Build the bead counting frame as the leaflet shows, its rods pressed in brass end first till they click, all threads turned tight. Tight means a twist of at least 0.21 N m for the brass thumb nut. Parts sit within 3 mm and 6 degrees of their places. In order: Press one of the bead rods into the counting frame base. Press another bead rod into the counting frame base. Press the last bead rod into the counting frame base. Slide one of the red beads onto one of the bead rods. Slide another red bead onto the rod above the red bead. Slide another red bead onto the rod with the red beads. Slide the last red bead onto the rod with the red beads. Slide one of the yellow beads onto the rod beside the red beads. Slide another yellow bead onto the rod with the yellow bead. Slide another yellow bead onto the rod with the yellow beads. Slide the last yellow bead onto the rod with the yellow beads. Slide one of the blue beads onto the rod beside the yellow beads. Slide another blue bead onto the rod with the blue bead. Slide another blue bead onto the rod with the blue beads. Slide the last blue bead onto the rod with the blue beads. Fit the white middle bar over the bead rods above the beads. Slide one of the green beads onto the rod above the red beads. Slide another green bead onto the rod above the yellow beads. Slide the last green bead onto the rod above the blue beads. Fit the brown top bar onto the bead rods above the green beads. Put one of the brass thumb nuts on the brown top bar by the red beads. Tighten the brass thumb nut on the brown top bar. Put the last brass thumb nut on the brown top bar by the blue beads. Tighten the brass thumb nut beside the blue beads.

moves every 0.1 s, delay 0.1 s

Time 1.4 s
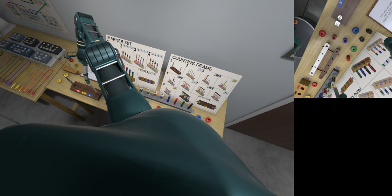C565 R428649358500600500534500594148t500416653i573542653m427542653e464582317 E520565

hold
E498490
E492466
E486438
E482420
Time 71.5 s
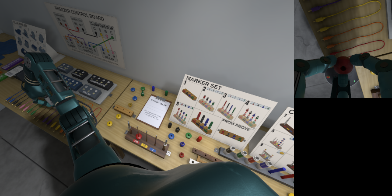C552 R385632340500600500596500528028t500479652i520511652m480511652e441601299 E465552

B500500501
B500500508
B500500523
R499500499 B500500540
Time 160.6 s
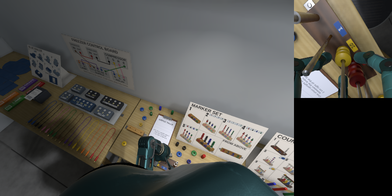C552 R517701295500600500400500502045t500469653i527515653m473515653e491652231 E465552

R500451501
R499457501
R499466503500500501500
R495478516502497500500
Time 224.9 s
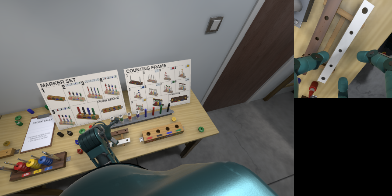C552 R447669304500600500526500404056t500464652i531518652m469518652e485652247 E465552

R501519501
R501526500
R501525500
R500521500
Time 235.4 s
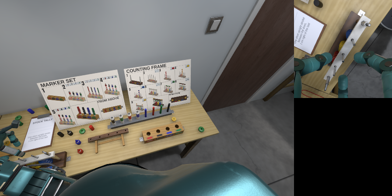C552 R367637287499600502526502403045t500470652i526515653m473515653e425617254 E465552

R525514542
R527524537
R528529533500500500500
R528531531
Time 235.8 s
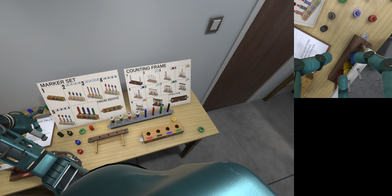C552 R378644304500600501527501404045t500470652i527515653m473515653e432622264 E465552

R528533530500499500500
R528533529
R529533529
R529532528500500500500
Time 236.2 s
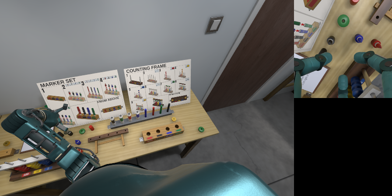C552 R390658317500600500528500404045t500470652i527515653m473515653e443631268 E465552

R525530525
R520526520
R513519513
R506513506500500500500
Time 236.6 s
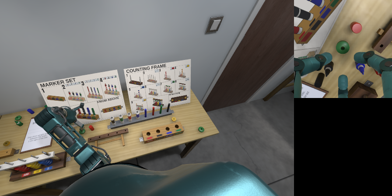C552 R401671327500600500528500404045t500470652i527515653m473515653e452636270 E465552

R501506502
hold
R501500500
hold
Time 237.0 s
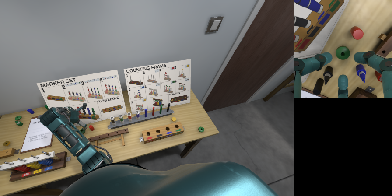C552 R401673328500600500528500404045t500470652i527515653m473515653e454637271 E465552

R500501500
R500507500
R500515500
R500522500
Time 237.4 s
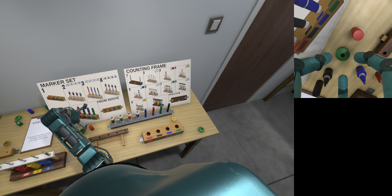C552 R402675328500600500528500404045t500470652i527515653m473515653e454637270 E465552

R500526500
R500522500
R500514500t500503500i497498500m503498500
R500506500t500508500i492495500m508496500
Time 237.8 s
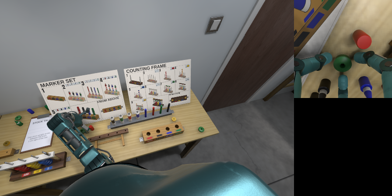C552 R401685328500600500528500404045t500470653i527515653m473515653e456638269 E465552

Rt500507500i494497500m506497500
Rt500504499i494496498m506497498
Rt500502500i497499500m502499500
Ri498499499m502499499
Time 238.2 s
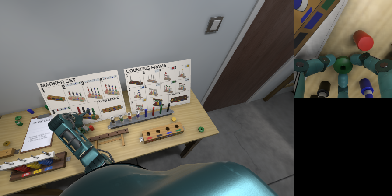C552 R401686328500600500528500404031t500476652i520512652m479512652e456638269 E465552

Rt500505498i494497498m506496498
R500499500t500509496i489494495m511493495
R500492500t500510496i488493494m513492494
R500482500
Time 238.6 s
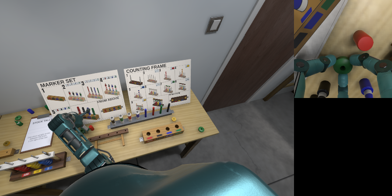C552 R402685328500600500528500404028t500478652i519511652m480512652e456638269 E465552

R498472498
R495465495
R484464486
R473466476499499499500
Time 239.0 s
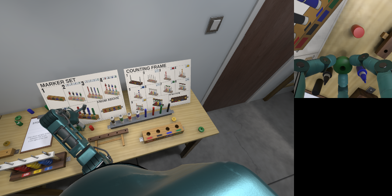C552 R400672326500600500528500404028t500478652i518511652m480512652e454637270 E465552

R465469472
R461471472
R460472473
R461472472
